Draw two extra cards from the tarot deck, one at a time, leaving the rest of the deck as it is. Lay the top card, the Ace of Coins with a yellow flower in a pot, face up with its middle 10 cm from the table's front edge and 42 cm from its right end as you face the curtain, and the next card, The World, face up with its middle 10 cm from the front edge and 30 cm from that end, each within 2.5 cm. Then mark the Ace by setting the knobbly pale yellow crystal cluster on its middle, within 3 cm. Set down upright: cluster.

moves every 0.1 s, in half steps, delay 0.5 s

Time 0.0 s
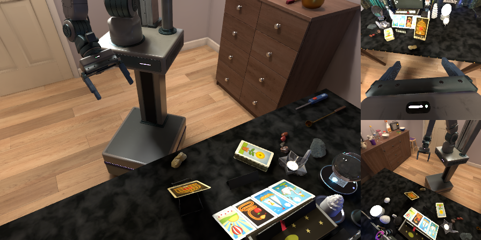C544 R447614405554562442426501432110e429495464

hold
R504500499
R512502497501500498500
R534504489507498496500
R561508478515498492500
R584512472520498489500
R597516469524498490500
R603516467525498492500
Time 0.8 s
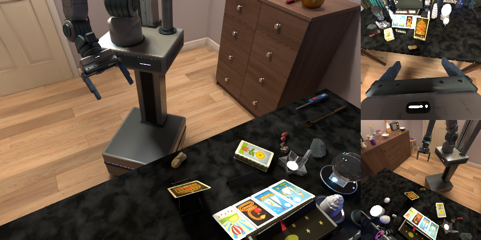C544 R448614405554562442426501432110e430495463

R604516469525500492500
R604520469527504491500
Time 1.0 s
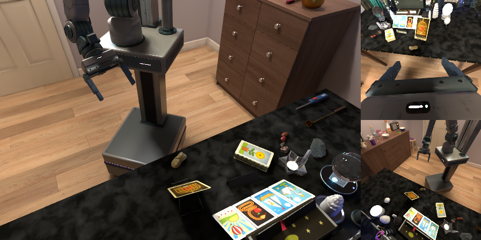C544 R452615403556562445427505432110e432496462

R601522468527508493500
R601522468526512497500
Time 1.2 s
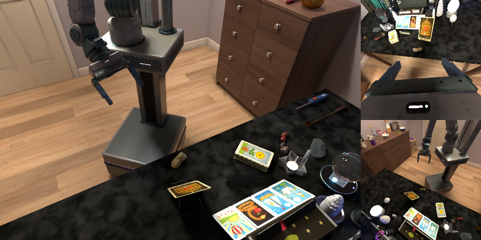C544 R462616400559564451428514432110e435498459

R599522466526514497500
R572518475518510497500
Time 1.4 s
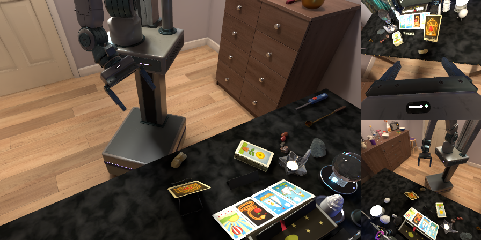C544 R473618396561567457429522433110e438500455

R532510488508506500500e484516479
Re453510485
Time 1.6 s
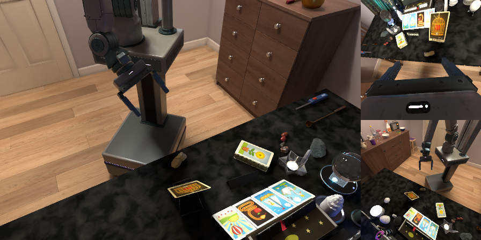C544 R484621392563569463429531437110e442503451

Re443508486
Re445512485
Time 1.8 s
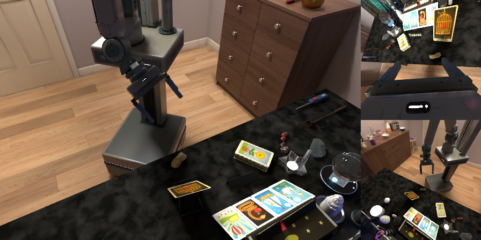C544 R494623389562572467426538444110e446506448

Re445516485
Re445518485
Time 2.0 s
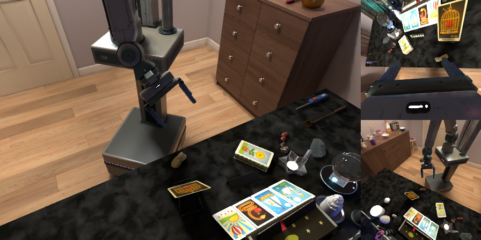C544 R501625386561573470425541449110e446508445

Re445520485
R500500500501500498500e445524485
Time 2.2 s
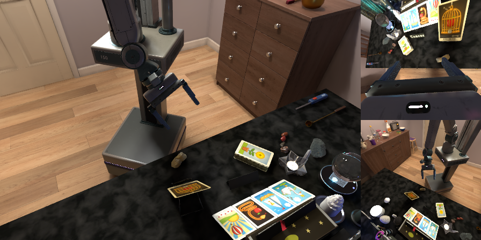C544 R501625386560573469424541450110e440509444

R506502499504502499460e452528481
R540512486510508499460e472548464
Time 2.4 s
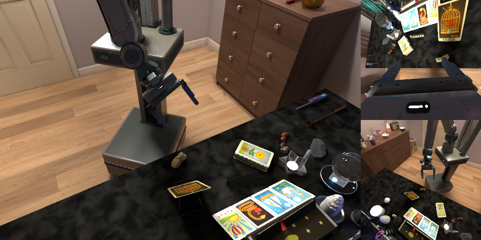C544 R501625386560573469424541449110e434510442

R576526474520518499460e489578439
R595534467525524500460e520582435
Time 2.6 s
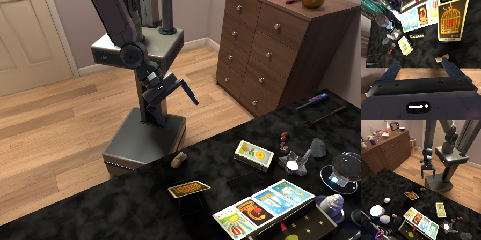C544 R501625386560573469424541449110e428512441

R592532466525528500460e555566447
R592532470523530500460e579550461
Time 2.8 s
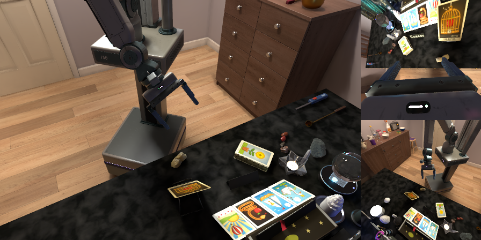C544 R501625386561573469424542450110e422515439

R588534473523530500500e588542471
R582534475521530501500
